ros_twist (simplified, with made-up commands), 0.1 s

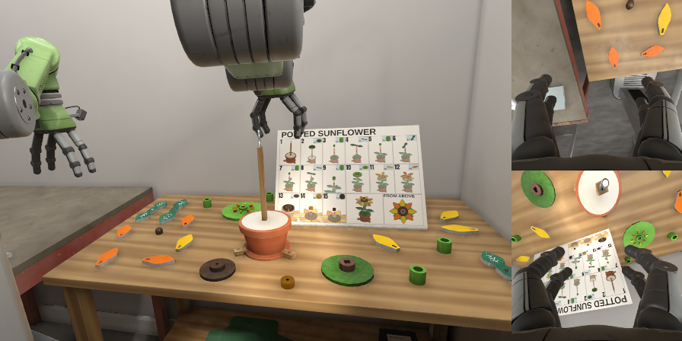R 597 -48 292, 15 -2 -99, 14 99 0, 88, tips 18 -55 147, 18 49 147, -18 49 147, -18 -49 147. L 325 419 247, 0 0 -100, 0 -100 0, 126, tips 18 74 147, 18 -74 147, -18 -74 147, -18 74 147. Base. Camera -149 -307 402, 88 40 -26, 39 -92 -7

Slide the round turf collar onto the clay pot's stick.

right_twist: {linear: {x: -0.049, y: -0.093, z: -0.096}, angular: {x: -0.05, y: -0.32, z: -0.21}}
right_gripper: {position: 0.071}
right_thumb: {thumb_x: 0.000, thumb_y: 0.024, thumb_z: 0.000}
right_index: {index_x: 0.000, index_y: -0.031, index_z: 0.000}
right_middle: {middle_x: 0.000, middle_y: -0.031, middle_z: 0.000}
right_ring: {ring_x: 0.000, ring_y: 0.031, ring_z: 0.000}
left_twist: {linear: {x: 0.000, y: 0.000, z: 0.000}, angular: {x: 0.00, y: 0.00, z: 0.00}}
left_gripper: {position: 0.126}
left_thumb: {thumb_x: 0.000, thumb_y: 0.000, thumb_z: 0.000}
left_index: {index_x: 0.000, index_y: 0.000, index_z: 0.000}
left_middle: {middle_x: 0.000, middle_y: 0.000, middle_z: 0.000}
left_ring: {ring_x: 0.000, ring_y: 0.000, ring_z: 0.000}
cmd_vel: {linear: {x: 0.000, y: 0.000}, angular: {z: 0.00}}
